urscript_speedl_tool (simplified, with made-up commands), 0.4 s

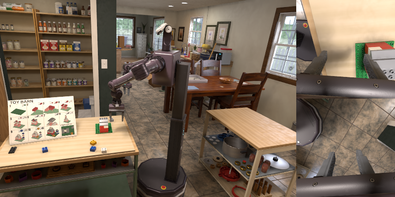R -196 666 2012, 0 100 0, -79 0 61, 44. L -204 663 1360, 0 100 0, -100 0 -10, 76. Base. Camera 789, 2 33 94, 100 -5 0

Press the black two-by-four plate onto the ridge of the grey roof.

right: speedl(in_tool([0.000, 0.000, 0.000, 0.00, 0.00, 0.00]), a=5)
right: rq_move(154)
left: speedl(in_tool([0.000, 0.000, 0.000, 0.00, 0.00, 0.00]), a=5)
left: rq_move(78)
set_base([-0.184, 0.162, -0.385])
